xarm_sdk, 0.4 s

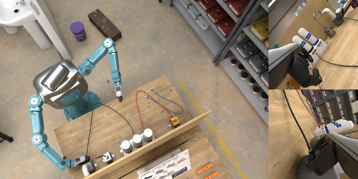R 709 -199 48, 41 21 -89, 6 96 26, 1, tips 22 35 106, 20 58 107, 7 45 63. L 477 340 179, 36 -5 -93, -81 47 -34, 14, tips 18 -27 106, 17 -67 108, 6 -43 74. Base. Camera 1065 106 1897, -32 21 -93, 61 79 -3
right.set_servo_cartesian([709.3, -198.8, 47.6, 163.9, 22.8, 170.1])
right.set_gripper_position(11)
right.move_thumb(22.1, 35.2, 105.9)
right.move_index(19.5, 58.1, 107.3)
right.move_middle(6.7, 45.0, 62.7)
left.set_servo_cartesian([477.1, 339.7, 179.3, -159.7, 7.5, -117.5])
left.set_gripper_position(121)
left.move_thumb(17.7, -26.6, 105.9)
left.move_index(17.2, -67.2, 108.1)
left.move_middle(6.4, -43.3, 73.7)
base.move(0.0, 0.0, 0.0)

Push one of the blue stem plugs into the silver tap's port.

right.set_servo_cartesian([717.4, -203.5, 47.6, 163.9, 23.1, 169.6])
right.set_gripper_position(2)
right.move_thumb(18.1, 50.5, 96.8)
right.move_index(21.4, 43.0, 97.7)
right.move_middle(6.8, 45.0, 62.6)
left.set_servo_cartesian([478.2, 339.3, 178.9, -159.8, 7.5, -117.5])
left.move_thumb(17.5, -26.5, 106.4)
left.move_index(17.2, -66.6, 107.8)
left.move_middle(6.3, -43.3, 73.1)
base.move(0.2, 0.0, 0.0)
